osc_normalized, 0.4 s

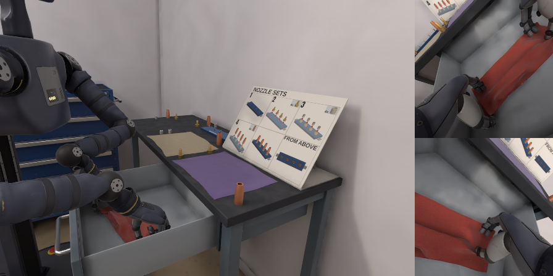R 429 -253 666, -3 -2 -100, 93 38 -4, 30, tips 15 25 124, 24 69 125, 6 69 125, -10 40 66, -22 39 60. L 276 -75 667, -4 -2 -100, -93 -37 5, 66, tips 15 -6 125, 23 -87 125, 6 -88 126, -10 -40 66, -22 -39 59. Base. Camera 496 -831 1147, 15 94 -30, 99 -14 3

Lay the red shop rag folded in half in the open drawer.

[0.000, 0.000, 0.000, 0.000, 0.000, 0.000, 0.39, 0.000, 0.000, 0.000, 0.000, 0.000, 0.000, 0.000, 0.000, 0.000, 0.000, 0.000, 0.000, 0.000, 0.000, 0.000, -0.016, -0.003, 0.000, 0.000, 0.000, 0.000, -0.11, 0.006, -0.062, 0.000, 0.000, 0.042, 0.001, 0.000, 0.020, -0.001, 0.000, -0.001, -0.019, 0.004, -0.001, -0.023, 0.000, 0.000, 0.000]
